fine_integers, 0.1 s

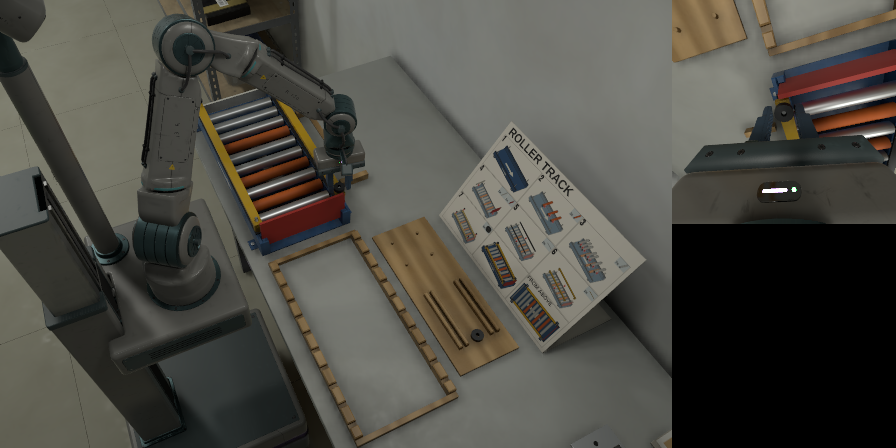R 476 66 906, 0 -1 -100, -99 15 0, 32. Base. Camera 86 -785 1967, 25 56 -79, 91 -41 0
47574,6628,90568,20416,-23802,61,3226,0,0,0

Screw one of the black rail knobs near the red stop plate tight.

47588,6613,90628,25529,-18296,47,3172,7,6,-3
